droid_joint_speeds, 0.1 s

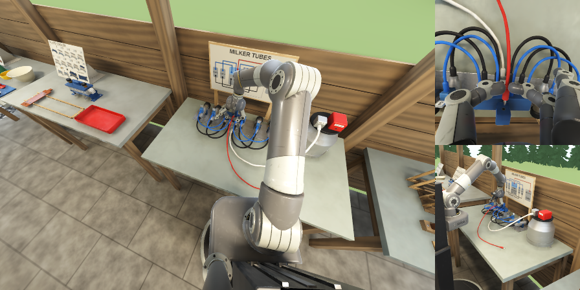R joints 8 47 21 80 -29 68 -80, 687 88 165, -6 10 -99, 27 96 8, 4, tips 0 -16 158, 30 100 174, 0 11 161, -30 93 177. Torso joints 826. Base. Head 2 56. Camera 11 159 863, 56 2 -83, 3 -100 0

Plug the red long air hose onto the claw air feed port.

[0.00, 0.14, 0.00, -0.26, -0.06, 0.31, -0.21, 1.00, 0.000, 0.000, 0.000, 0.000, 0.000, 0.000, 0.000, 0.000, 0.000, 0.000, 0.000, 0.000, -0.001, 0.000, 0.000, 0.00, 0.00, 0.00]
